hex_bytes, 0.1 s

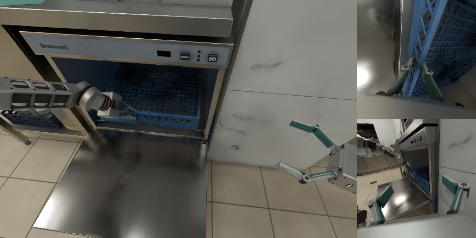R 300 404 242, -84 7 54, 54 -7 84, 144. L -224 613 521, 35 84 41, 10 -47 88, 23. Camera 1060, 0 78 63, 100 0 0

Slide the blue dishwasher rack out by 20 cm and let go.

8008008008008008000027E37557A6800800800FFF
